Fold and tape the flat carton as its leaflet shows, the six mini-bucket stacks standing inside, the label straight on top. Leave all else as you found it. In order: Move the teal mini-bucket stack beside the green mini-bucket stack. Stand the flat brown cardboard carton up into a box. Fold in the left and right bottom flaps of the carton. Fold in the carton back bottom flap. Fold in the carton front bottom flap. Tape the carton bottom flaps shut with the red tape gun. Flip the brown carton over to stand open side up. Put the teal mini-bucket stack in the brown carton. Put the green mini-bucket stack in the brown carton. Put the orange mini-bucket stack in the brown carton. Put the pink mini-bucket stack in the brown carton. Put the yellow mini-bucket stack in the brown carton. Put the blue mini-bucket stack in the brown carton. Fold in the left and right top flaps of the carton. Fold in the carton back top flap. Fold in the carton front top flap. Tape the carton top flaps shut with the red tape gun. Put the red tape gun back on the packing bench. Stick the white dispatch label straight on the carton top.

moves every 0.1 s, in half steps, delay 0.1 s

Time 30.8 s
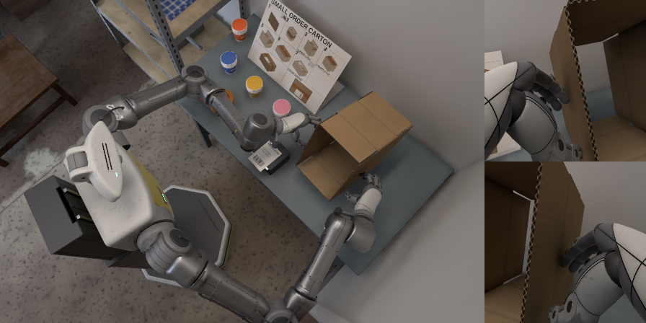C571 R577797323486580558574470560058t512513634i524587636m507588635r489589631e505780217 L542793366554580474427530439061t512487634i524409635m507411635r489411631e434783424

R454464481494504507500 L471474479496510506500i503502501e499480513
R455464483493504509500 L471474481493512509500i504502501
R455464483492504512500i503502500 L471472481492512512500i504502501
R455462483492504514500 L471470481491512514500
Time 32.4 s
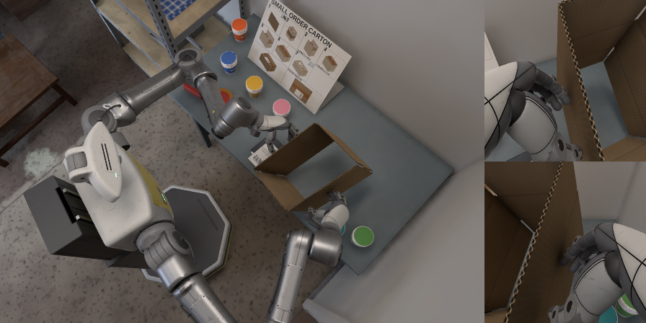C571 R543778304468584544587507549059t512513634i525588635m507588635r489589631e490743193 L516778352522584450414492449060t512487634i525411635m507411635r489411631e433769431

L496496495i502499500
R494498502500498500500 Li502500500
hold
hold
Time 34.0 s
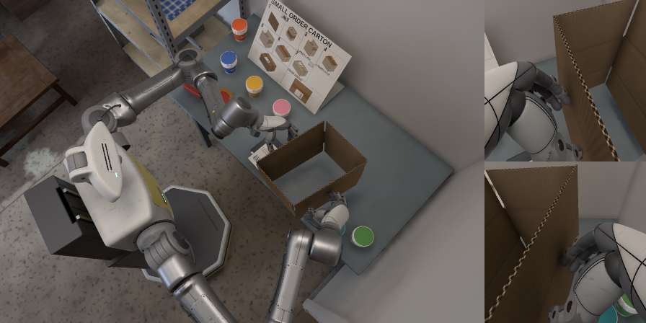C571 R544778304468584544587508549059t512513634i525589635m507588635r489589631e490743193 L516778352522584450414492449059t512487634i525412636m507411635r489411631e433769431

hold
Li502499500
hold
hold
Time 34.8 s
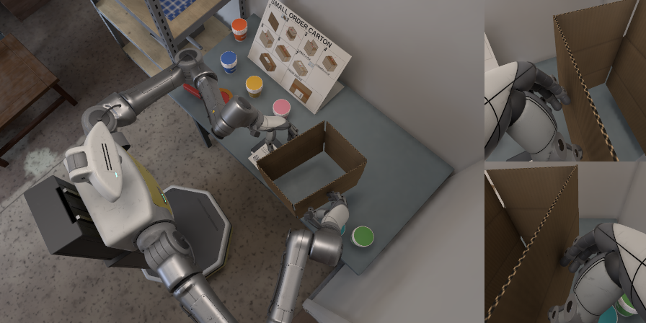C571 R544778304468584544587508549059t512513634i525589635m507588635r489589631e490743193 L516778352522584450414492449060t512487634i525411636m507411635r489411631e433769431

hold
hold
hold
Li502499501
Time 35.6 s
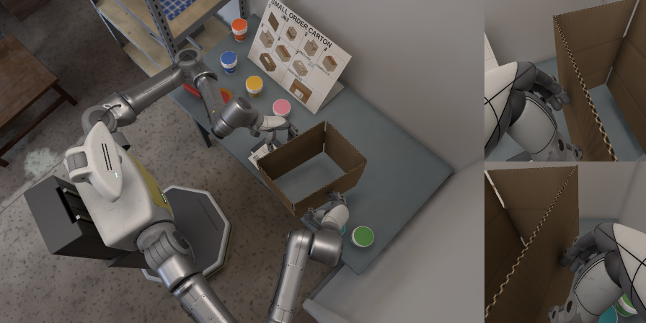C571 R544778304468584544587507549059t512513634i525588635m507588635r489589631e490743193 L516778352522584450414492449060t512487634i525411635m507411635r489411631e433769431

R500504506i502501500 L504500500
R511510511 L512508504i502501500
R522516517 L521516509
R528522523502496499500i502501501 L527520513499500498500
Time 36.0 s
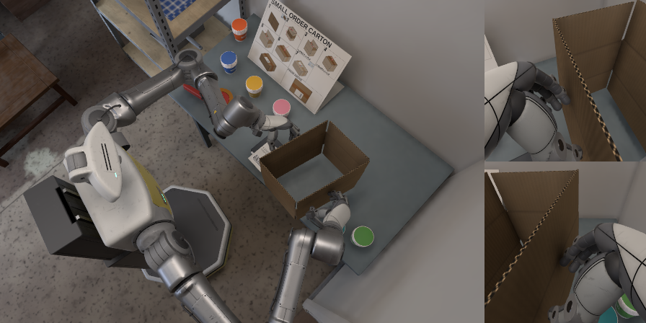C571 R546779305468584544587508549059t512513634i525588635m507588635r489589631e491746194 L518780353522584450414492450060t512487634i525411635m507411635r489411631e433769431

R531524525502494499500 L527520515
R531524525500494500500 L527520513499498498500
R526526524 L526522511
R525528525499496498500i502500500 L526526511501500497500i503499501
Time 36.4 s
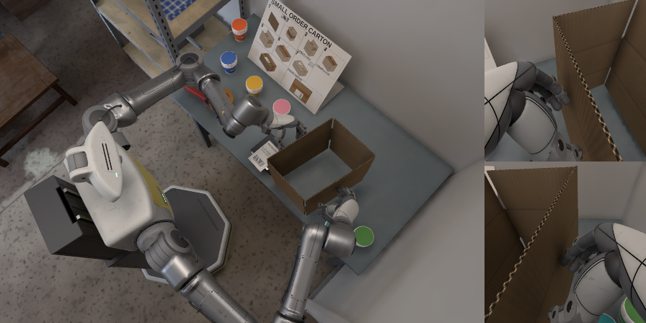C571 R553785309466583543585508551059t512513634i525589636m507588635r489589631e498755200 L525785357523583450415492448059t512487634i524412635m507411635r489411631e433772430

R525526527 L528524513
R526524529 L528522513
R518522525 L523520508
R508518516t500498500i502502500m500502500r500502500 L513514506499502498500t500502500i503498500m500498500r500498500
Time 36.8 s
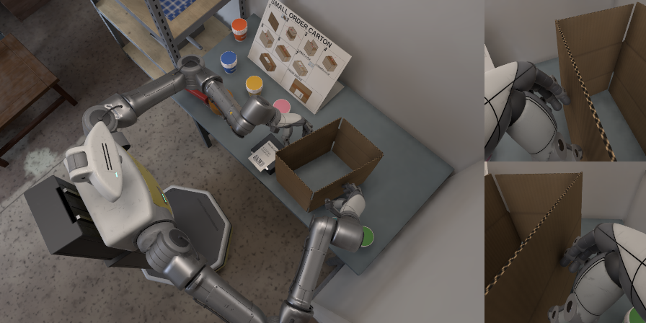C571 R560791314466584543585508552059t512513634i524589636m507588635r489589631e503762207 L531791361523584451416492447059t512487634i525412636m507411635r489411631e433775429

R506508504t500497500i503503500m500503500r500503500 L500510506t500503500i503494500
R508502493 L492508512i502491500r500498500
R512492482i502503499r500501500 L485498523i501490500e488490518
R516478475500498500500 L480476527i499496500
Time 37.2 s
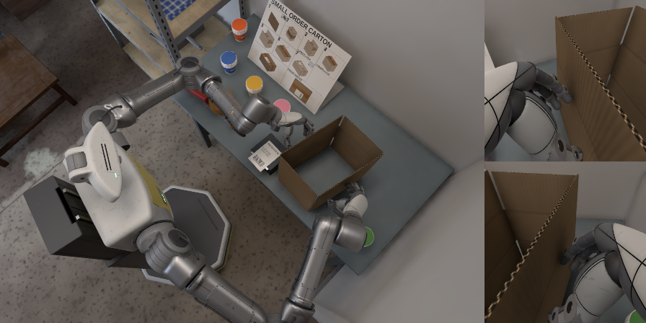C571 R562792313466584543585508552064t512511634i527591636m507591635r489592631e504765209 L532793363524583450415493448064t512489634i528409636m507409635r489409631e432777429

R510450475i498500500 L479448523i497500500
R506428483 L484426515i497502500
R504416488 L488416513i498503500
R506414489 L490414513
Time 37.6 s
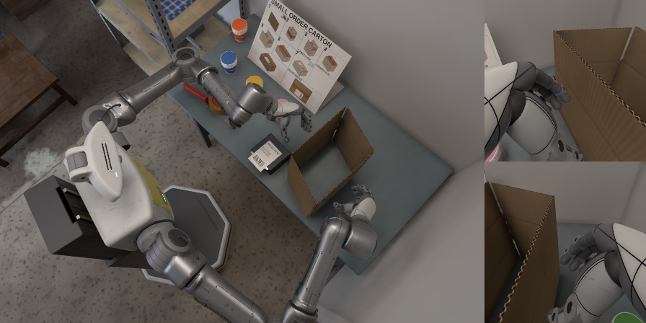C571 R565781309466584543585507553065t512511634i525592635m507591635r489592631e504760208 L529781367524583450415493448065t512490634i525408636m507409635r489409631e430770434

R503428492i500499500 L491430510
R500448494 L494448507
R499472496 L495472504
R497490499 L496490501
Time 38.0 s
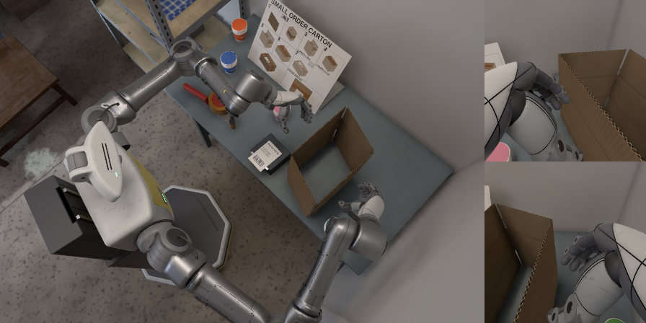C571 R566768307466584543585508553065t512511634i525591636m507591635r489592631e505754209 L528768369523583450415493448065t512490634i525409636m507409635r489409631e431761435

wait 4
R496496501
hold
hold
hold
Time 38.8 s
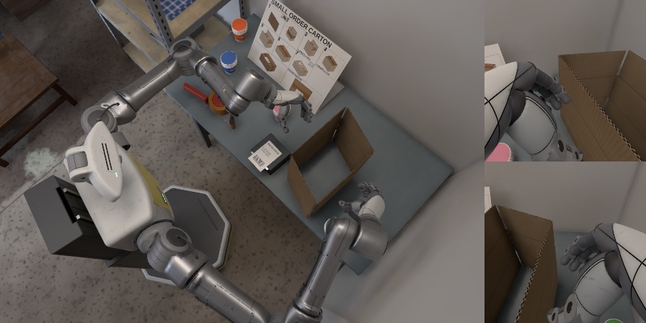C571 R566767307466584543584508553065t512511634i525591636m507591635r489592631e505753209 L528768369523583450415493448065t512490634i525409636m507409635r489409631e431761435

R496498501
Le500494500
hold
Re501494502 Le500492500
Re500492500 L496500501e499496498
Re500490500 Le499494498
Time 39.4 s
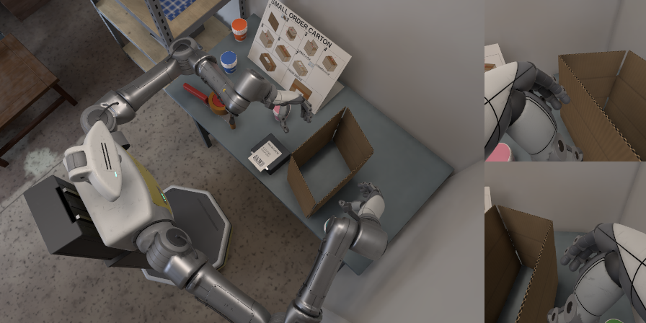C571 R566768307466584543584508553065t512511634i525591636m507591635r489592631e505752209 L528768369523583450415493448065t512490634i525409636m507409635r489409631e431759435

Re500490500 Le499494498
Re500488500 Le499494496
Re500486500 L497500499e497490497
R496500500e498484501 Le497490497
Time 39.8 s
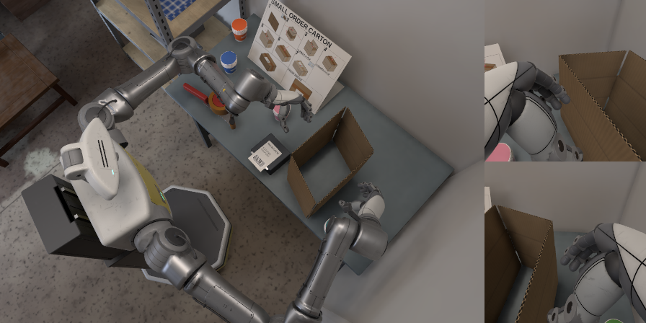C571 R566767307466584543584507553065t512511634i525591636m507591635r489592631e505749208 L528767369523584450415493448065t512490634i525409636m507409635r489409631e430758435

Re498484501 Le497490497
R498500501e498482501 L496498501e497488497
Re501482502 Le495488498
Re499484503 Le496488495
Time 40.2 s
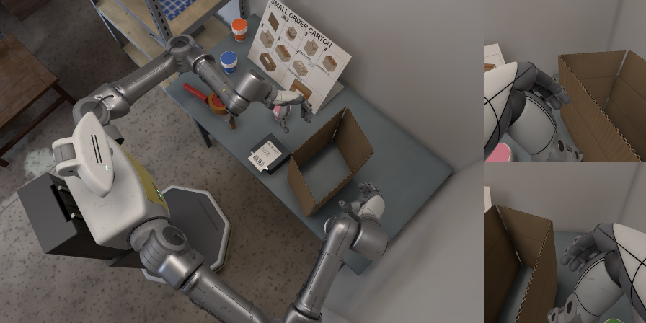C571 R566768307466584543584507553065t512511634i525591636m507591635r489592631e504744207 L528768369523584450415493448065t512490634i525409636m507409635r489409631e429755435

Re499482503 Le496486495
Re499482503 Le496486495
Re499484503 Le496488495
Re500484504 Le495488493
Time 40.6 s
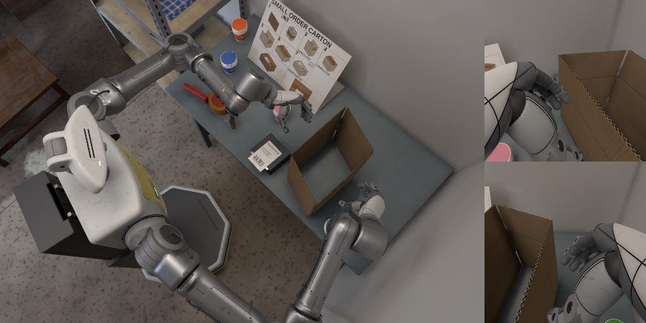C571 R566768307466584543584508553065t512511634i525591636m507591635r489592631e503739207 L528768369523584450415493448065t512490634i525409636m507409635r489409631e427752435

Re500484504 Le493486494
Re500482504 Le493484494
Re500482504 Le495484493
Re500484504 Le495484493
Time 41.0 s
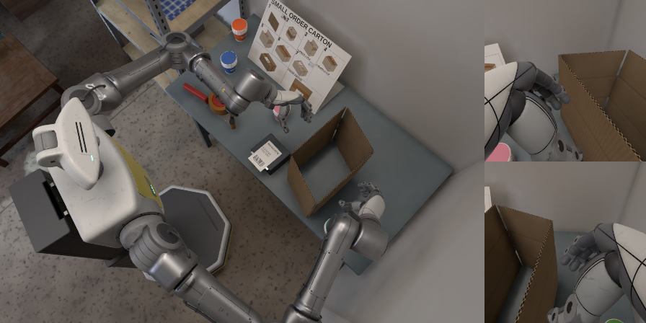C571 R567768307466584543584508553065t512511634i525591636m507591635r489592631e502735207 L528768369523584450415493448065t512490634i525409636m507409635r489409631e425749434

Re500484504 Le495484493
Re500484506 Le495484491
Re498484507 Le495484491
R496496500e498484507 Le495482491
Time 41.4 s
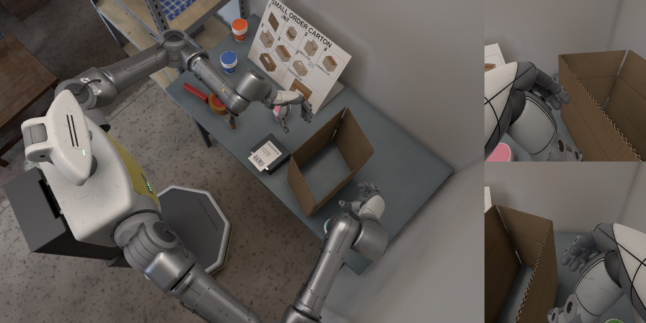C571 R567768307466584543584508553065t512511634i525591636m507591635r489592631e501730207 L528768369523584450415493448065t512490634i525409636m507409635r489409631e424745433

Re498482507 Le495482491
Re498484507 L496498501e495484491
Re501490508 Le497486493
Re501492508 Le500490494
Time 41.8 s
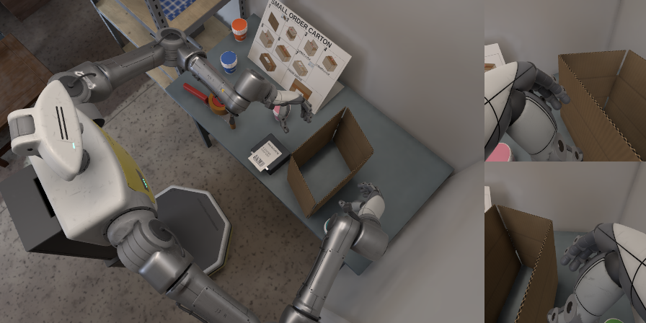C571 R566768307466584543584508553065t512511634i525591636m507591635r489592631e500726207 L528768369523584450415493448065t512490634i525409636m507409635r489409631e422742432

R496496501e503494507 Le500492494
Re500498506 L498496501
hold
L496496500
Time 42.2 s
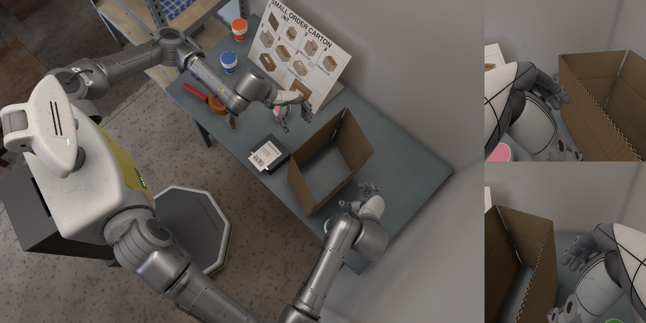C571 R566768307466584543584508553065t512511634i525591636m507591635r489592631e500724208 L528768369523584450415493448065t512490634i525409636m507409635r489409631e421740431

hold
hold
hold
R497496503 L497498503
R497496510 L495498508500498500500 B499500498
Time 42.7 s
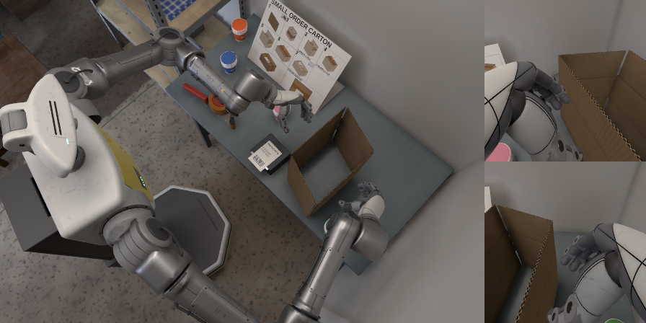C571 R566768307466584543584508553065t512511634i525591636m507591635r489592631e500724208 L528768369523583450415493448065t512490634i525409636m507409635r489409631e421740431

R498496518500498500500 L493498516 B498499495
R499496526500496500500 L491496521500496500500 B498498492
R500496534502496499500 L491496527500496500500 B497498490
R501498542502496499500 L490498534500496500500 B496498487
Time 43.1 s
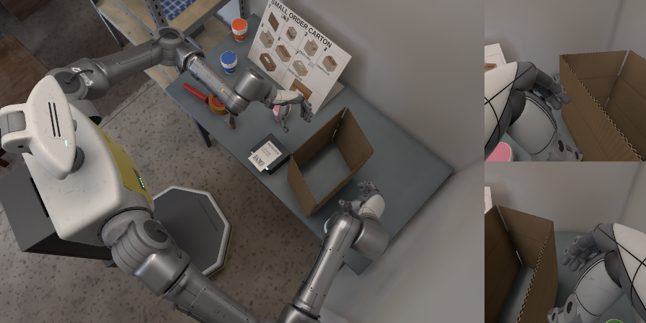C571 R566767308465584543584508553065t512511634i525591636m507591635r489592631e500725208 L527767369523584450415492447065t512490634i525409636m507409635r489409631e421740431

R500496549499494498500 L488498541500494500500 B496498485
R500496556499492498500 L486496546500492500500 B495497483
R502496561500492500500 L485498551500492500500e476490522 B494497482
R502498566500492500500 L482498554500492500500 B494497480
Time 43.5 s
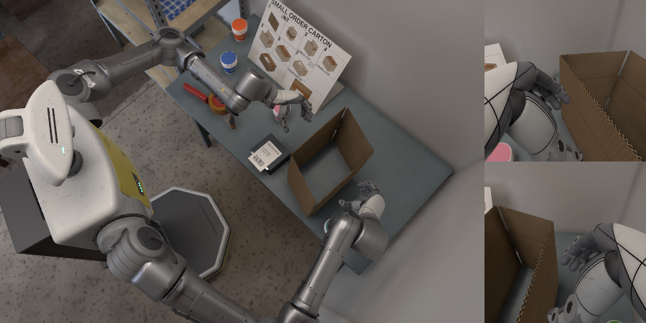C571 R566768308465584543584507554065t512511634i525591636m507591635r489592631e499728209 L528768370523583450415492447065t512490634i525409636m507409635r489409631e421740431

R503496569499492498500 L482498558500492500500 B494497479
R503498574499492498500 L483500562500492500500 B493496478
R502496577500492500500 L483498562500490500500 B493496477
R502496577502492499500 L481498561500490500500 B493496476
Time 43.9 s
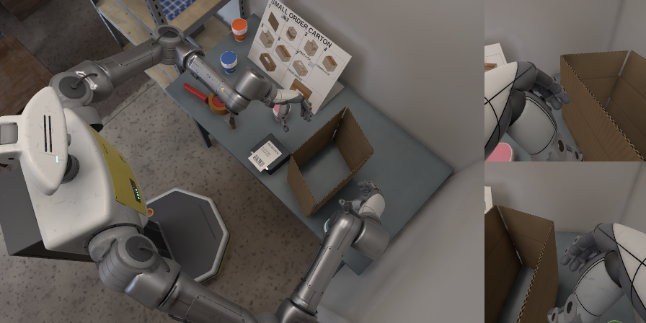C571 R566768308465584542584508554065t512511634i525591636m507591635r489592631e498731211 L527768370523583450415492448065t512490634i525409636m507409635r489409631e420738432

R504496578501492497500 L481496563502490499500 B493496476
R504496578499492498500 L482498565500492500500e468488529 B492496477
R502496577499490498500 L481498563500492500500e470486529 B493497477
R500496573500492500500 L483496560500492500500e471490524 B493497478
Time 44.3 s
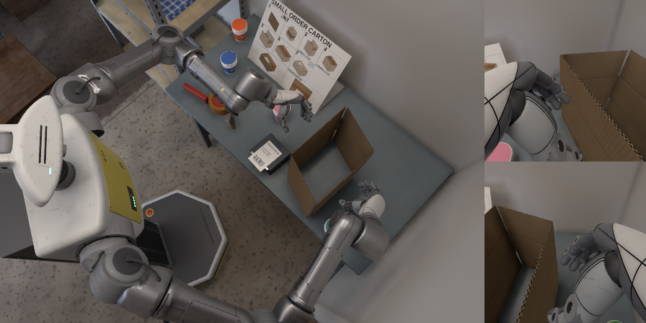C571 R567768308465584543584508553065t512511634i525591636m507591635r489592631e497733213 L527768370523584450415492448065t512490634i525409636m507409635r489409631e420737432

R503496569500492500500 L484498558500492500500e471496520 B494496479
R503498563499492498500 L484500553500492500500e473494519 B494496480
R503498557501494497500 L488498546500492500500e477490519 B494497482
R500498551502494499500 L488498541500492500500 B495498484
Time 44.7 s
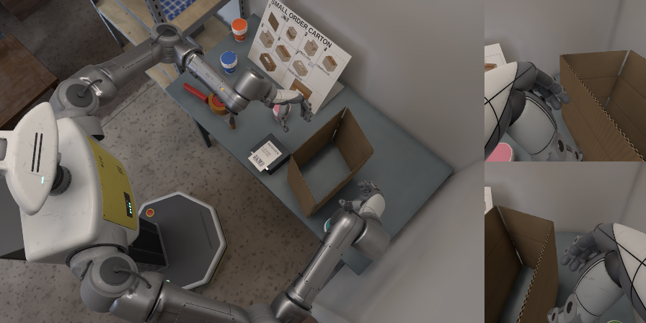C571 R567767308465584543584508553065t512511634i525591636m507591635r489592631e495733216 L527768370523584450415492448065t512490634i525409636m507409635r489409631e420736432

R499496548500496500500 L487498537500494500500 B496498486
R500496539499496498500 L491498531500496500500 B496498488
R501498530499496498500 L493498526500496500500 B497498491
R499498520 L494498517 B498499493
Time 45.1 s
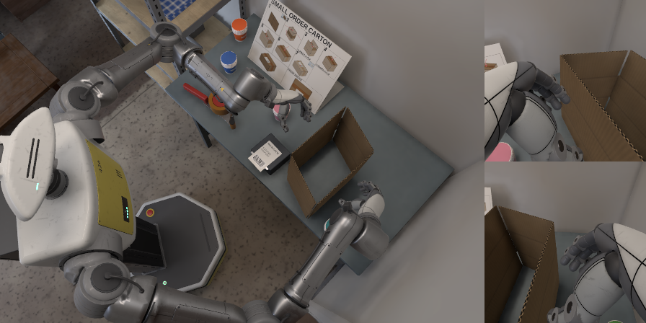C571 R566767308466584543584507553065t512511634i525591636m507591635r489592631e493732218 L527768370523584450415492447065t512490634i525409636m507409635r489409631e419734431

R499498513 L495498508 B499499495
hold
hold
L498498501
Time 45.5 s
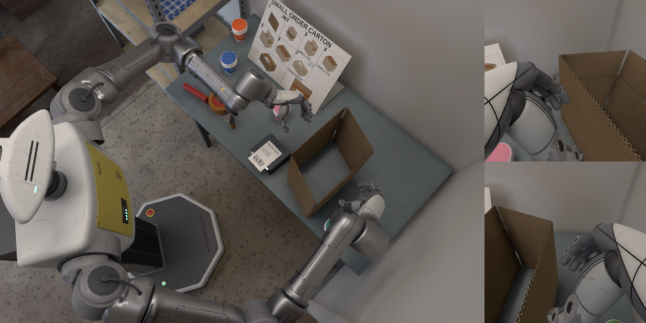C571 R567767308466584543585507553065t512511634i525591636m507591635r489592631e492732218 L527767369523584450415492448065t512490634i525409636m507409635r489409631e420734431

hold
hold
hold
Lt500501500i500497499m500499500
Lt498513500i500483496m500490498r500496500
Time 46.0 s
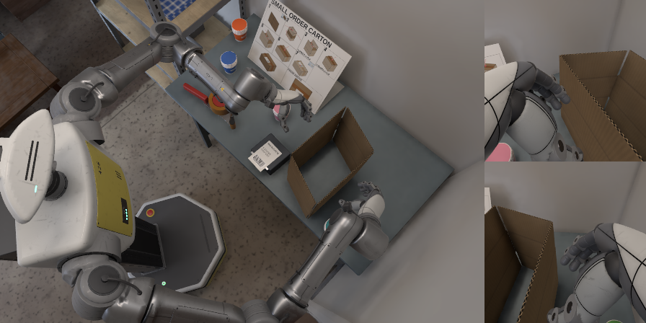C571 R566767308466584543585507553065t512511634i525591636m507591635r489592631e492732218 L527767370523584450415492448065t512490634i525409636m507409635r489409631e419734431

Lt495531495i500466489m500475494r500487498
Lt495541487i500459482m500459485r500467490
Lt496536482i500465480m500463482r500457481
Lt498522485m500477486
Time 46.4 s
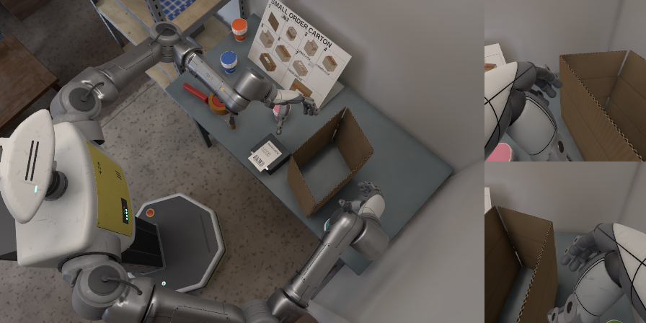C571 R567767308466584543585507553065t512511634i525591636m507591635r489592631e492732218 L528767370523584450415492448104t507524627i525371622m507377626r489387627e419734431

Lm500488491
Lm500493495r500491493
hold
Lt500501498
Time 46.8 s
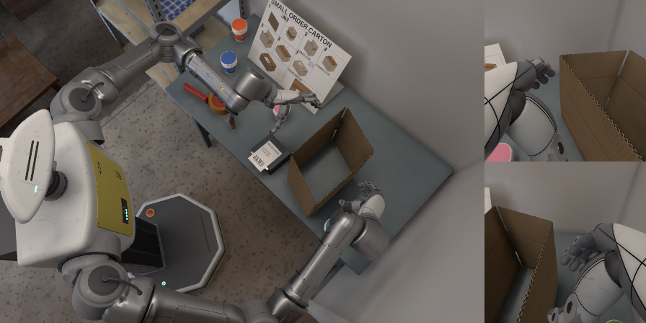C571 R567767308466584543585507553065t512511634i525591636m507591635r489592631e492732218 L527767370523584450415492448104t506538616i525358612m507359614r489359611e419734431

R489492494499502496500t501504500i500497500m500496500r500497500 L506496500503502501500t501492507i500504503m500504504r500505505
R474478482498504490500t501505500i500495500m500495500r500495500 L520490501507504502500t501491509i500507507m500508508r500509509
R458468469495508482500t501505500m500495500r500495500 L537484501513506501500t501491508i500510509m500511510r500512511
R444462461493510477500t501505500i500495500m500495500r500495500 L549480498517506504500t501492505i500511510m500512510r500512510
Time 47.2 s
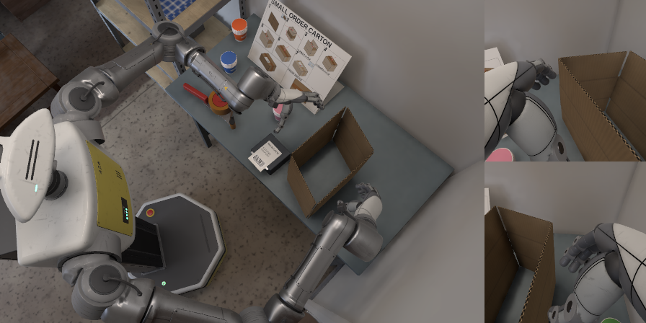C571 R564765305472586542586504551057t513514634i525588636m507587635r489588631e490733214 L531767370521585453414493449104t506530624i525362617m507363618r489364615e422733431

R434466468493510475500i500495500m500495500r500495500 L553478499519508504500t501492502i500511509m500512509r500512509
R426476481494510474500t501504500i500495500m500495500r500495500 L554478501520508503500t501489504i500511509m500511508r500511508
R421486494494512474500t501503500i500495500m500495500r500495500 L554484501520508503500i500512508m500511507r500511507
R418492504493512475500t501504500i500495500m500495500r500495500 L556486500520508503500i500512508m500511507r500511506
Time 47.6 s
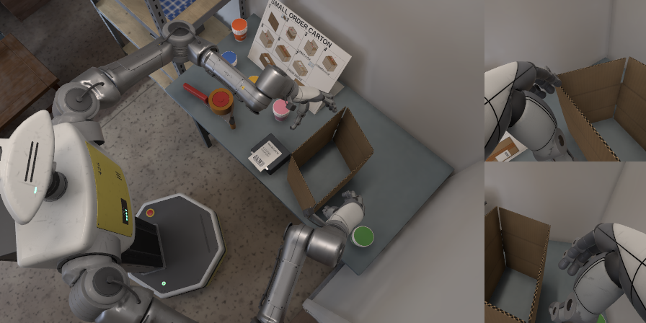C571 R551759299493592539589488543047t513519634i525582636m506582635r489582631e482736199 L542763371516592464411497454104t508521627i525376628m507377630r489378627e433726425

R414498512493510475500i500495500m500495500r500495500 L555490498521508505500i500512506m500512505r500512504e557468454
R412504517493510475500t501503500i500495500m500495500r500495500 L554492494520508503500t500498501i500511504m500512503r500512502e557466452
R414506516493510475500t501503500i500495500m500495500r500495500 L551494493520508503500t501494504i500512502m500511501r500511500e553474448
R413506519493510475500t501503500i500494500m500495500r500495500 L552494495520508503500t501492504i500510500m500511500r500511500e552480441
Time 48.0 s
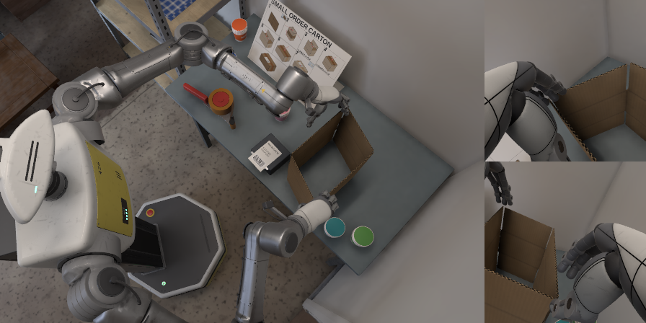C571 R534758301514593534589473536037t514522634i525576636m506575635r489576631e474746195 L555762371510597476408500460104t508517630i525391636m507392636r489393632e445719417

R417508519493512475500t501503501i500494500m500495500r500495500 L554494496520508503500t501490503i500509500m500511500r500511500e551478437
R422514519493512475500t501503501i500494500m500495500r500495500 L554494496520506503500t502489502i500509500m500511500r500510500e548474434
R435528521493512475500t501504500i500494500m500495500r500495500 L552496495519506504500t502489501i500505500m500505500r500504500e545478429
R451544523493512475500t501506500i500494500m500495500r500495500 L547502495518508502500t502490500i500504500m500505500r500503500
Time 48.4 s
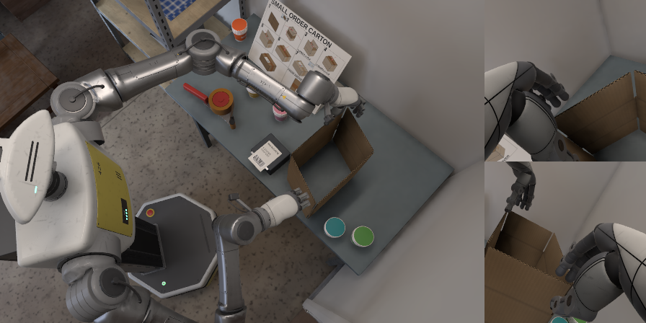C571 R518760304535589528585457530027t514526635i525569636m506569635r489570631e468759200 L566761370505599490406501466084t510504634i525403636m507405636r489406631e455714405

R472552528493510475500t501506500i500494500m500495500r500495500 L536512495517508500500t502490500i500504500m500502500
R491554531491510478500t501505500i500494500m500495500r500495500e478536536 L526522496513504499500t499500500i500501500m500501500
R508548533494508483500t501505500i500494500m500495500r500495500 L516534498508502499500t500492501i500507500m500504500
R524536536496504489500t501505500i500494500m500495500r500495500 L506542500t500499500i500501500m500501500
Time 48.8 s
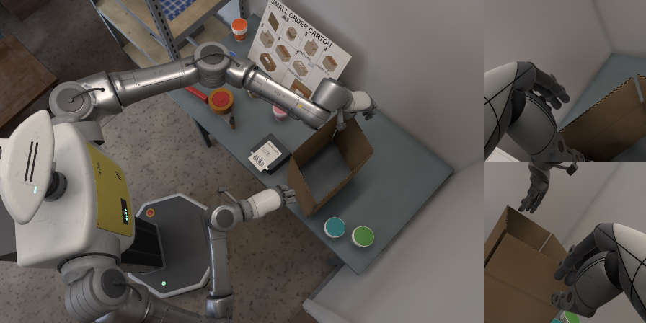C571 R514771309552583520579444526014t516532634i525561636m506563635r489564631e460770208 L574765370503600500405503470073t511496634i525407636m507408636r489407632e462712392

R532522533497502493500t501505500i500494500m500495500r500495500 L499544498i500501500
R534508528t501505500m500495500r500495500 L496538500t500499500
R529498521t501505500m500495500r500495500 L490522495t500499500i500501500
R522494513t501505500 L483504494t500489500i500506500m500503500
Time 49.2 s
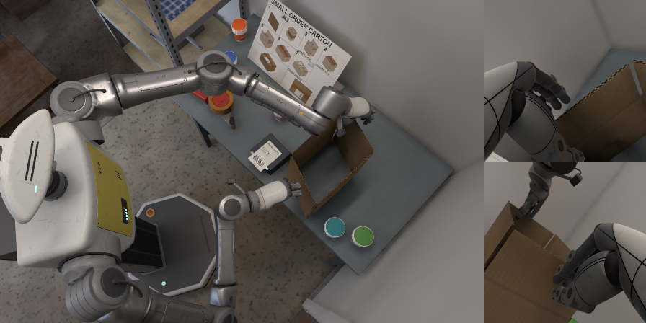C571 R522775316556581518577441525002t517538634i525555636m506557636r489558632e461771215 L575773370503600501405504471068t511492634i525408636m507409636r489408632e463717388

R519494510t501505500e519490510 L476496492500500500500t500501500i500500499m500499500
R526494511t501505500e521488511 L468494489t500501500i500499500m500499500
R531498514t500503499i499498499m500499499e520488514 L464494490i500496500
R531500514500498500500t501512496i498493497m500497498 L465496488500498500500t500502499i500497500m500498499r500498500
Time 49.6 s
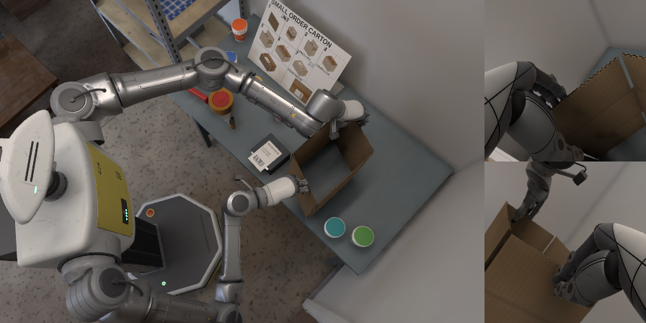C571 R528774318556581518577441525000t517543635i525555636m506554635r489555632e465770218 L570773367504600501405504471066t512491634i525409635m507409636r489408632e461718393

R528504513500494500500t501513495i498492496 L466502483500494500500t500503500i500497500m500496500r500497500
R527508513502490499500t501507498i499496498m500501500 L465504477499492503500t499505500i500496500m500494500r500494500
R525510514502484499500t500503499i500499499 L466504472499488503500t499503500m500497500r500496500e501502497
R524514517500480500500t500502499 L470508467499486503500t499505500i501498501m500496500r500494500
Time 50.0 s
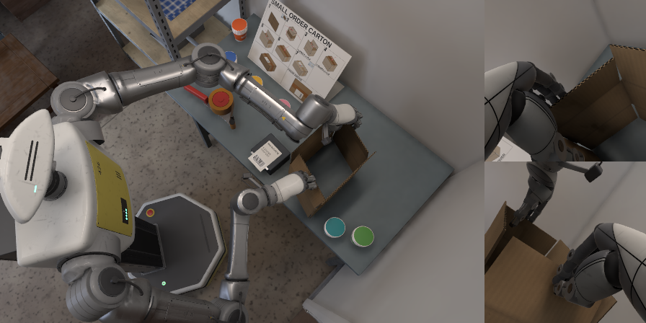C571 R534776322555581521575441529000t517544634i524553635m506553634r489555632e468768219 L563773364504600501406504465079t511495634i524399635m506401636r489403632e458720397

R520516518500480500500 L475510469501486502500i501500501m500498500
R512514515500482500500 L482508475500490500500t499504500i501500501m500498500r500496500
R505510509500488500500i500500501 L487506483
R500504506500494500500 Li501504501
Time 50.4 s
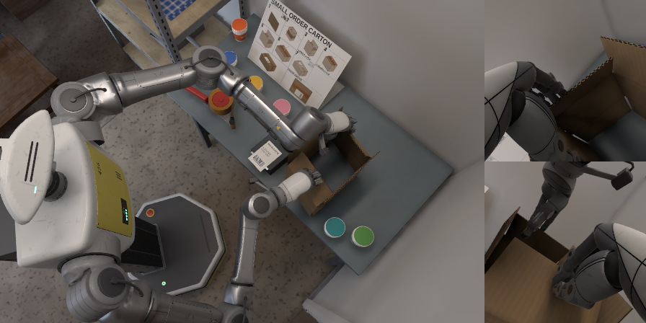C571 R537778325552581528571441539000t517543634i525553634m506553634r489555632e470764217 L560775359504600502410505457089t510499634i525394635m506395635r489398632e458721396

L494502496499500503500i501506501m501503500
Rt501503499i500501500 Li501507501
Li500508501m500504500
Lt500502500i500506501m500502500r500498500
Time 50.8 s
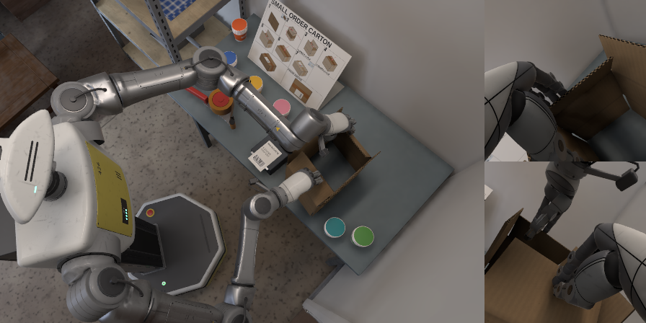C571 R537779325551581529570441540000t517542634i524553635m506553634r489555632e470764216 L559775359504600501410504456089t510500634i525394635m507395635r489397632e458722396

R501504504500496500500i501501500 L493504492501500502500m500503500r500499500
R505510509500488500500 L490506485501498502500t500503500m500501500r500498500
R509518513500482500500e513484495 L484512476500496500500t500503500i500503501m500499500r500497500
R512526519500476500500i500501500 L480518469t500502500i500504501m500499500r500498500
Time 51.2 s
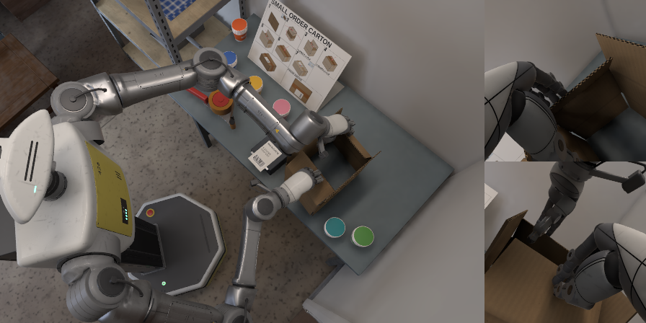C571 R538780327550581532568441544000t517543634i525553635m506553634r489555632e471763216 L558776357504600502411504455091t510502634i525394635m507396635r489396632e458722395

R512530519500478500500t500502499 L474524471t499504499i500500501m500496500r500495500
R509534518501484502500t502510496i499495498m500498499 L472526478499506503500t500502499i500503501m500498500r500498500
R506534515500490500500t504521491i497488495m500494498 L474532482499510503500t499504499i500500501m500495500r500495500
R504532509500494500500t506529486i496482492m499491496 L476536488t499504500i501500501m500495501r500495500
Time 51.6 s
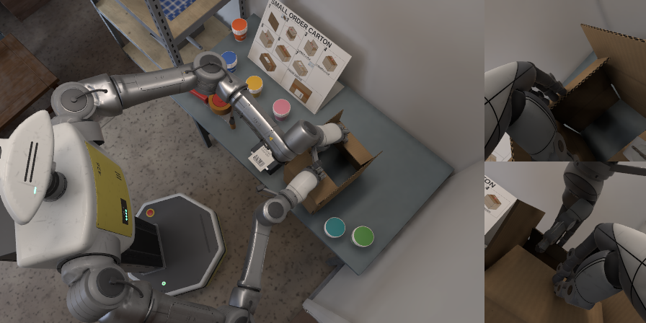C571 R541786330545581538562442553000t518546633i526555635m506554634r489555632e473761215 L554781352504600502410504456099t509506633i525390635m507391635r489391632e457726394

R502524506 L479538491m500495501
Ri496480491 L484542493t500502500m500497500
R497506499i500477490m500493497r500498500 L492538495
Rt502520491i500477491m500495498r500496500 L495532498
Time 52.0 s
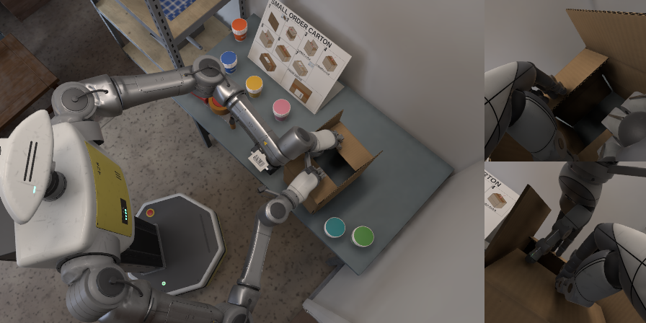C571 R541789331544581539560441554000t519550632i522558636m505550633r489555632e471763216 L550789350504600502409504458104t509510633i525389635m507385635r489387632e455731395

Rt501514494i498481493m501497499 L496522500m500501500e502506493
Rt501516493i497484493m500500499r500502500 Li499499500e504500494
Rt501514494i497487494m501501499 Lm500503501
Rt501514494i497489495m500502500 Lt500501500i499498500
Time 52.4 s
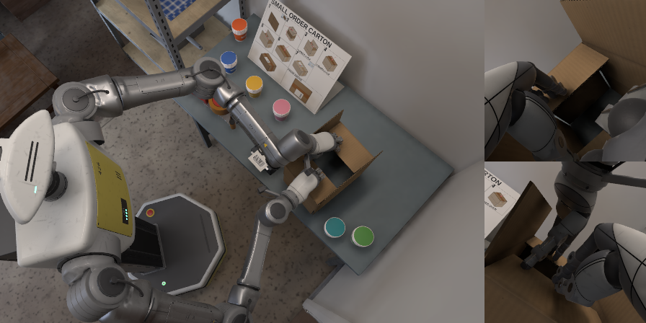C571 R541790331544581539561442554000t518548633i525555636m506548633r489553631e471763216 L550792349503600502409504458104t509510633i525389635m507384635r489386632e455732394

Rt502519491i496486493m500500499 Lm500504501
Rt502521490i495484492m500498499
Rt503515493i497485494m500499500 Lm500505501
R499498498t501506497i499490496m500502501 Lt500501499
